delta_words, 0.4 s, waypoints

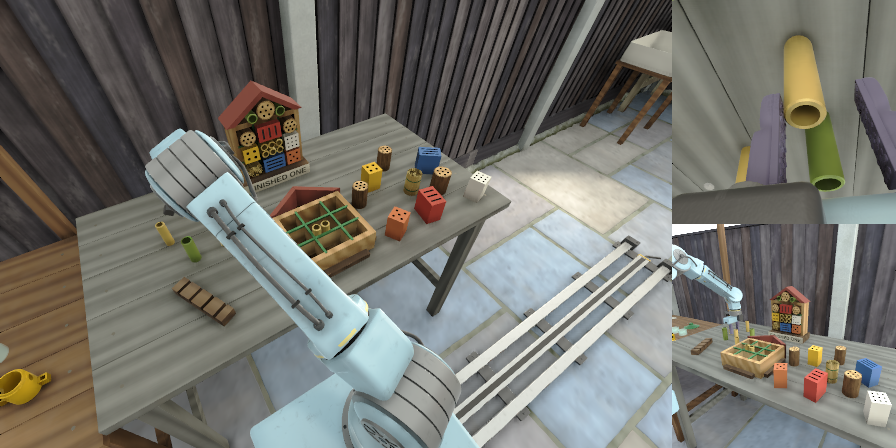R -321 639 587, 0 100 0, 54 0 -84, 40. Base. Camera 716, 0 74 67, 100 0 0

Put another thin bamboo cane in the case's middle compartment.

R right 0 close 28
